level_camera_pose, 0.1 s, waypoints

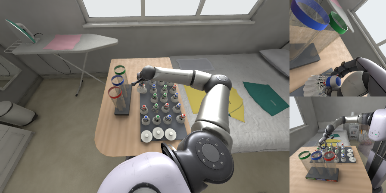R -28 514 438, 0 100 0, -35 0 94, 22, tips 13 21 105, 20 54 105, 5 55 105, -9 34 53. Base. Head -21 57. Camera 730, 0 84 54, 100 0 0
R493628360500600500465500594022t500500500i500500500m500500500r500500500 B500500500 E500500

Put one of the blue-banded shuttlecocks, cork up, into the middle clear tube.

R488612360500600499457500590018t500502500i500499500m500499500 E502499
